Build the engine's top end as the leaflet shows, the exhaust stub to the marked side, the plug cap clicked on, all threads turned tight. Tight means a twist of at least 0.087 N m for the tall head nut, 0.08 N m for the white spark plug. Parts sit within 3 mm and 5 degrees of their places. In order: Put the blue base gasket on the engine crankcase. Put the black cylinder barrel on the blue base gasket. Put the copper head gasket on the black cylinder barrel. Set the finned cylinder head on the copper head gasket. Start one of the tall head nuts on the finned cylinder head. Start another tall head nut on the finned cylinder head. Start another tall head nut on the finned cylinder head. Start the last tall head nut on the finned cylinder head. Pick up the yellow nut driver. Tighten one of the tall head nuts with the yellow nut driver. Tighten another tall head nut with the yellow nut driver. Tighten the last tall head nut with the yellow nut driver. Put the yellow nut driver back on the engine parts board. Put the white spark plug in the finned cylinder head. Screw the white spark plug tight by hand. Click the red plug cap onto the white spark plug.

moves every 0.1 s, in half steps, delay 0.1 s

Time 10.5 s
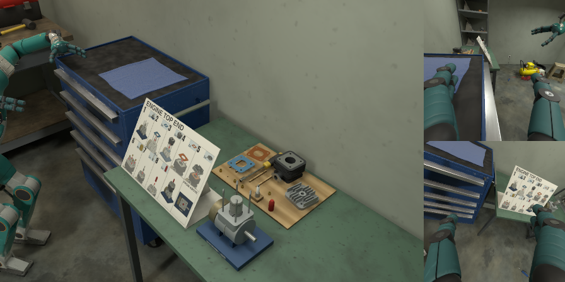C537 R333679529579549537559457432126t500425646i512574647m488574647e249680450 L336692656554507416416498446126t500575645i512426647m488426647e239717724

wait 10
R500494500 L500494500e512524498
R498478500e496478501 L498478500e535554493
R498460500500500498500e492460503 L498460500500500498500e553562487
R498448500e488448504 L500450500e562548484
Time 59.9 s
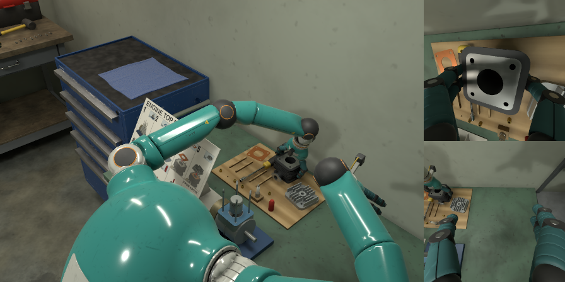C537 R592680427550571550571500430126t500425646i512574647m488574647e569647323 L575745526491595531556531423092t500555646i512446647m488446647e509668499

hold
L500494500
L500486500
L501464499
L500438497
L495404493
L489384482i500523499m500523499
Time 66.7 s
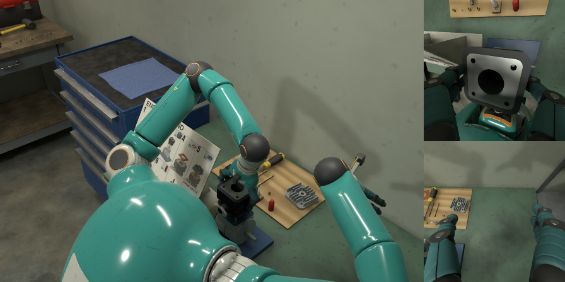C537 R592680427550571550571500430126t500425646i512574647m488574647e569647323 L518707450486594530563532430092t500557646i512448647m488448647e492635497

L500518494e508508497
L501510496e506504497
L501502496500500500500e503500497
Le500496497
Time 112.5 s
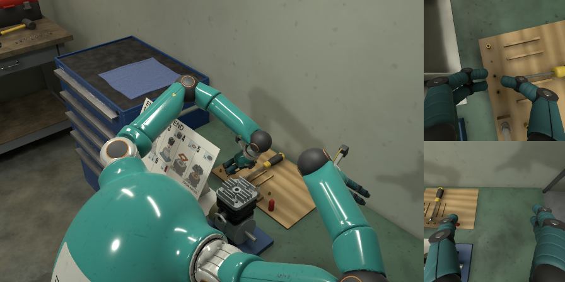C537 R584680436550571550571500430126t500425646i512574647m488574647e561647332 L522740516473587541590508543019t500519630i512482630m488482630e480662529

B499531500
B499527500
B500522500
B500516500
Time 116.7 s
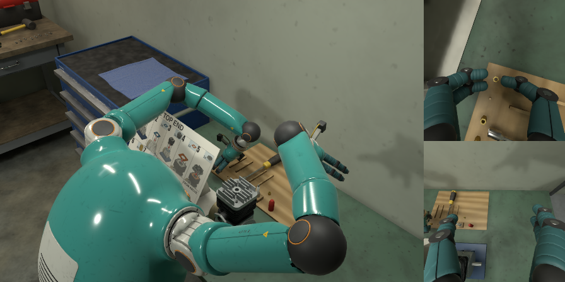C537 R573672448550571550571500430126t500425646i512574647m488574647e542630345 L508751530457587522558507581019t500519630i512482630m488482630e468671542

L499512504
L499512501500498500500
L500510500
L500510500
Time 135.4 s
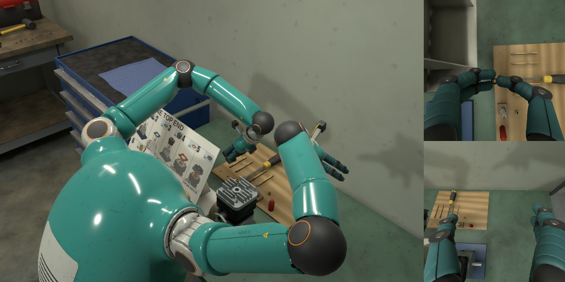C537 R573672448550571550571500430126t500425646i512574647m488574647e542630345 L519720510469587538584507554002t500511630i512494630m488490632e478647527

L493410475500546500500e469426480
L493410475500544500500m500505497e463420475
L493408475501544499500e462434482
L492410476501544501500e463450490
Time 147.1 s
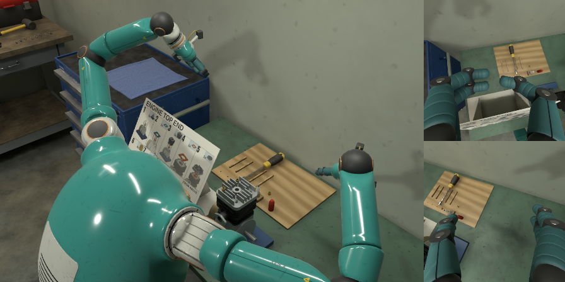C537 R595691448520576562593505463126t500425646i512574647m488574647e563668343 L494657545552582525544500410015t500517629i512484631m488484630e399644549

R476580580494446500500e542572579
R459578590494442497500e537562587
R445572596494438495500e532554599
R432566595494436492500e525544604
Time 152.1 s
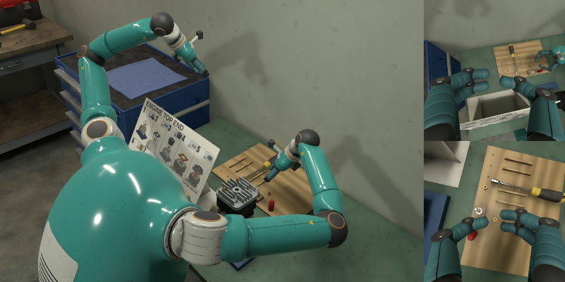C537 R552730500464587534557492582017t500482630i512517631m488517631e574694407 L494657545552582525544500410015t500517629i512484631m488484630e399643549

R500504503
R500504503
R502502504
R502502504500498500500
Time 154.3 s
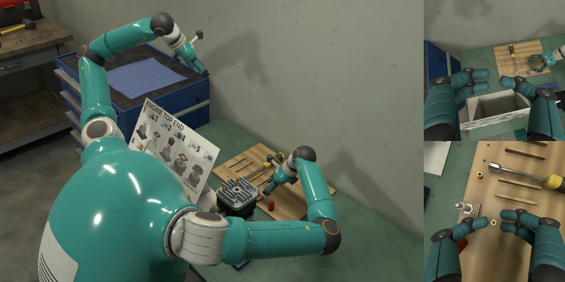C537 R553747502464587533556492582017t500482630i512517631m488517631e571702408 L494657545552582525544500410015t500517629i512484631m488484630e399643549

R500502500
hold
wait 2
R501504501499504499500
R503508500499508499500
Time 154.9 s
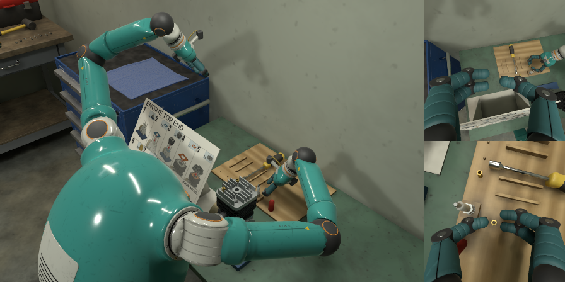C537 R553748502464587533556492582017t500482630i512517631m488517631e571703408 L494657545552582525544500410015t500517629i512484631m488484630e399643549

R503510500500508500500
R503512500
R501512499
R500510500
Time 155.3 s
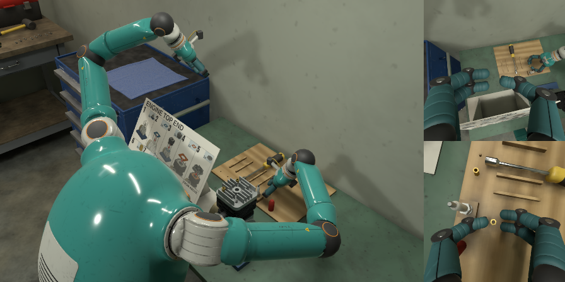C537 R553750502466587534560492579017t500482630i512517631m488517631e571703407 L494657545552582525544500410015t500517629i512484631m488484630e399643549

R500508500
R500508500
R500508500
R500508500
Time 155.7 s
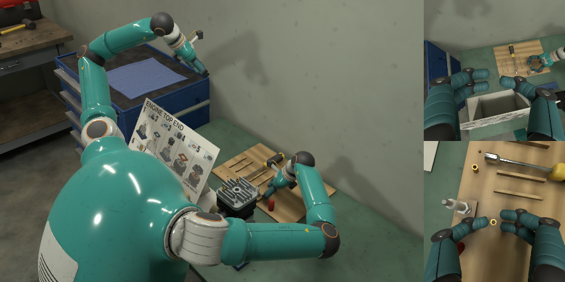C537 R553752502466587534560492580017t500482630i512517631m488517631e571704407 L494657545552582525544500410015t500517629i512484631m488484630e399643549

R500508500
R500500500
hold
hold
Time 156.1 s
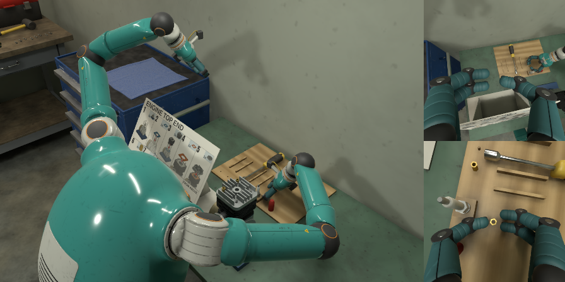C537 R554753502465587534560493580017t500483629i512517631m488517631e571705407 L494657545552582525543500410015t500517629i512484631m488484630e399643549

hold
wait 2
R499496499t500499500
R499494499t500504500i500496500m500496500
Rt500505500i500495500m500495500
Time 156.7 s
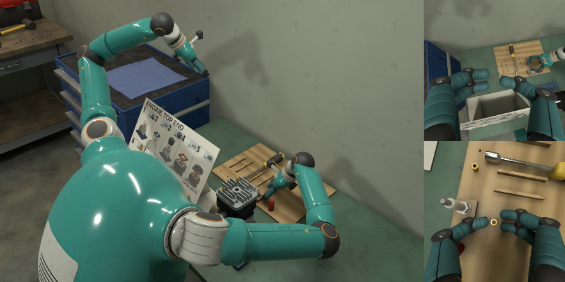C537 R553753502466587534560492580017t500482629i512517631m488517631e571705407 L494657545552582525544500410015t500517629i512484631m488484630e399643549

R500498500t500505500i500495500m500495500
Rt500504500i500495500m500495500
Rt500503500i500495500m500495500
Rt500503500i500495500m500495500
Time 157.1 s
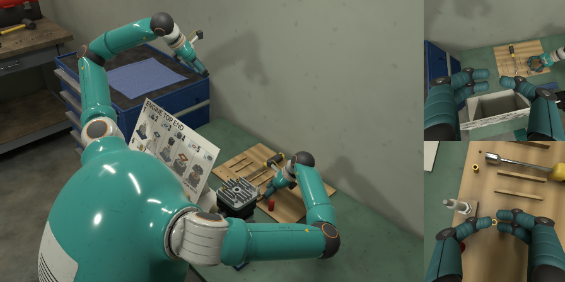C537 R553752502466587534560492580005t500488630i512510631m488510631e571704407 L494657545552582525544500410015t500517629i512484631m488484630e399643549

Rt500499500i500495500m500499500
Rt500501498i500500499m500498498
Ri500500499
Rt500503498i500500499m500497498
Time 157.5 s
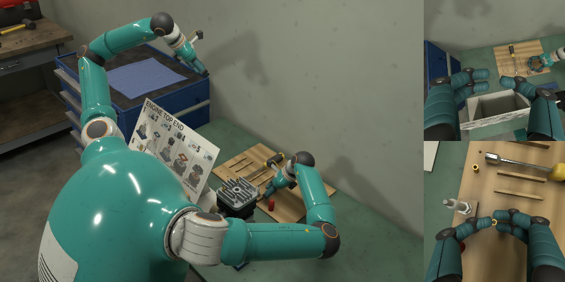C537 R553752502466587534560492580003t500488629i512507630m488509631e571704407 L494657545552582525544500410015t500517629i512484631m488484630e399643549

Rt500503499m500497499
hold
hold
R500496500
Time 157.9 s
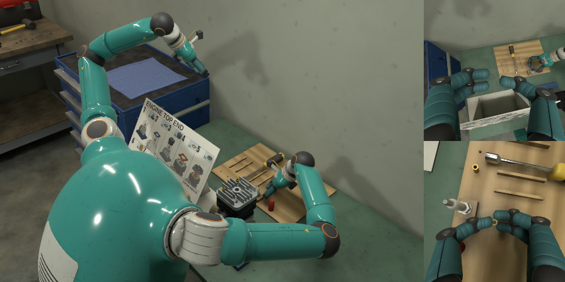C537 R553752502466587534560492580002t500489629i512506630m488510631e571704407 L494657545552582525544500410015t500517629i512484631m488484630e399643549

R500490500
R501476501
R503458503
R504428504500502500500
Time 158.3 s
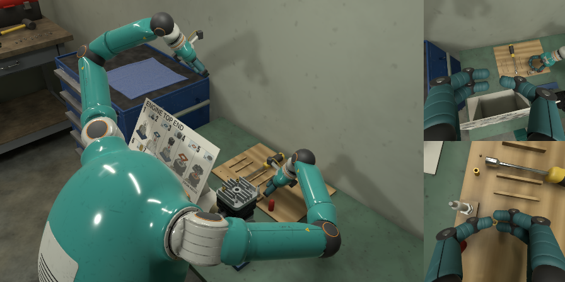C537 R553749502466587535560492579002t500489629i512506630m488510632e571703407 L494657545552582525544500410015t500517629i512484631m488484630e399643549

R505404507500506500500
R499394504499520501500
R492398500499534501500
R486412495499542501500
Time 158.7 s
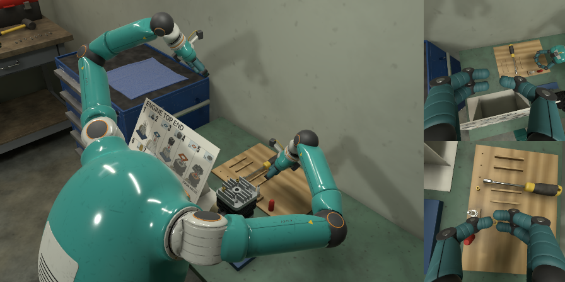C537 R554728503469587538568493573002t500489629i512506630m488510632e573694408 L494657545552582525544500410015t500517629i512484631m488484630e399643549

R483424492500546503500
R477430490500546503500m500495497
R473430489500546503500
R468430485500546503500
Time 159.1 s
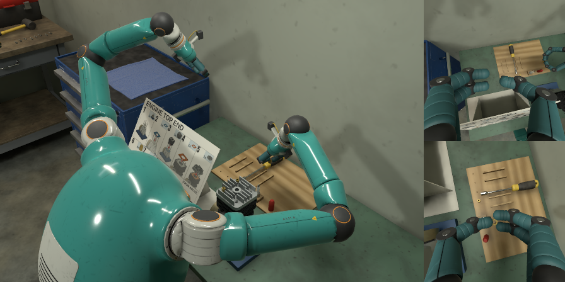C537 R550712501482587546588494546002t500489629i512506630m488510632e575685405 L494657545552582525543500410015t500517629i512484631m488484630e399643549

R465428482499546501500
R462424476499546501500
R458420472500548503500
R455420470500548503500
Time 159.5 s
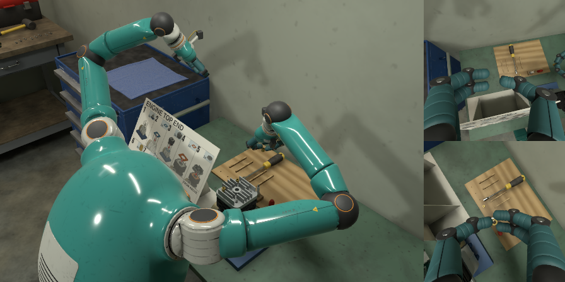C537 R542695497497586550599495514002t500489630i512506630m488510631e575674405 L494657545552582525544500410015t500517629i512484631m488484630e399643549

R452420470499546501500
R453422471499544501500
R458426475499542501500
R468446479499532501500
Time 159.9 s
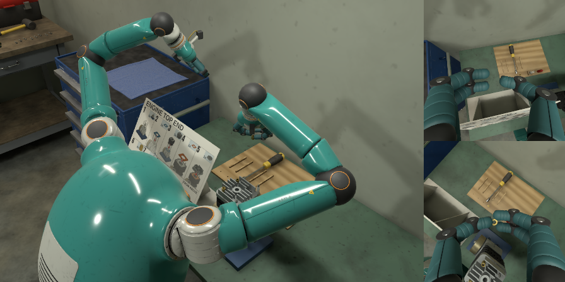C537 R532678490513586549598496480002t500489630i512506630m488510631e572660411 L494657545552582525544500410015t500517629i512484631m488484630e399643549

R480466487499520501500e482450508
R491484495499510501500t500501499
hold
hold
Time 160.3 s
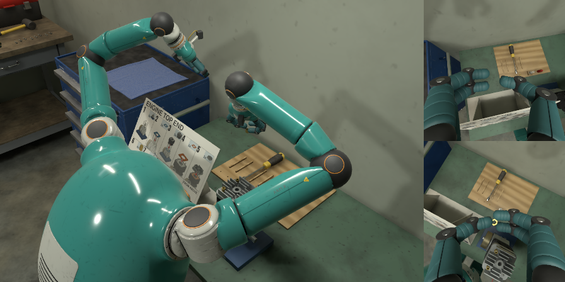C537 R529672488519587546594497467002t500488630i512506630m488509631e568650414 L494657545552582525543500410015t500517629i512484631m488484630e399643549

hold
hold
B497496500
B491489500
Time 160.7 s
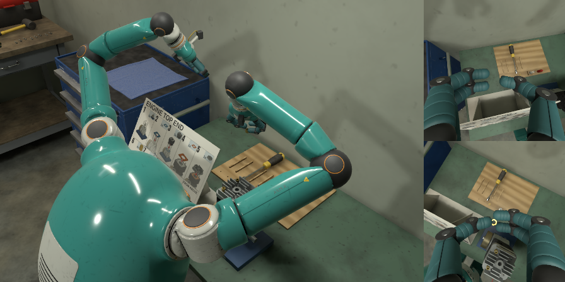C537 R529672488519587546595497467003t500488630i512506630m488509631e568650414 L494657545552582525543500410015t500517629i512484631m488484630e399643549

B485481500
R500498492503500500500 B479475500
B476470500
R500500497 B474468500
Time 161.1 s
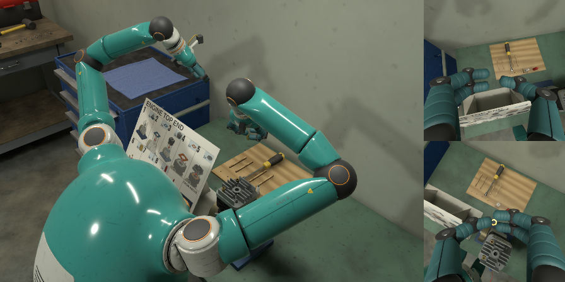C537 R529672477519587547595497468003t500488630i512506630m488509631e569650405 L494657534552582525543500410015t500517629i512484631m488484630e399643540

B474468500
B475469500
B478473500
B483479500
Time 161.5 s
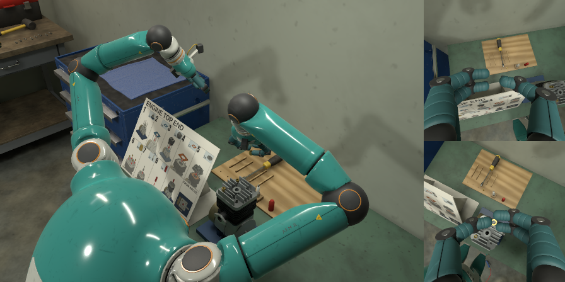C537 R529672459519586547595497468003t500488630i512506630m488509631e569650387 L495657516552582525544500410015t500517629i512484631m488484630e400643522

B488486499
B495493500
hold
hold
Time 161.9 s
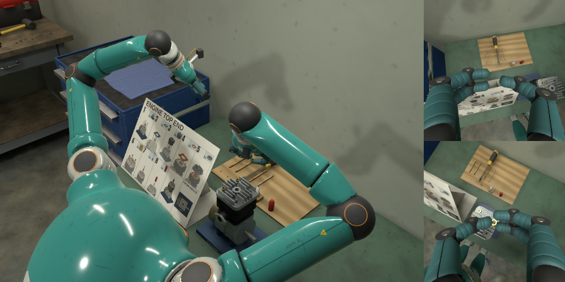C537 R530672452519586547595497467003t500488630i512506630m488509631e569650378 L495657509552582525544500410015t500517629i512484631m488484630e400643513

hold
hold
hold
hold
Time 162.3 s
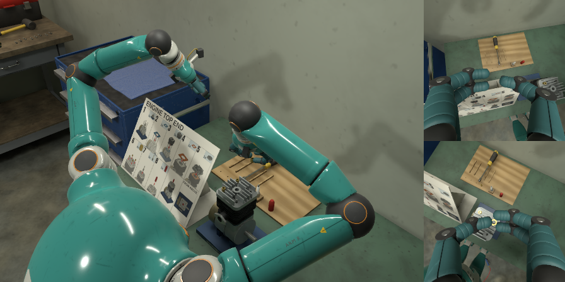C537 R530672453519586547595497467003t500488630i512506630m488509631e570650379 L495657510552582525543500410015t500517629i512484631m488484630e400643514

hold
hold
hold
R500504500 L500506500e506506503
R503522503499500501500e506530514 L503522503499500501500e519538517
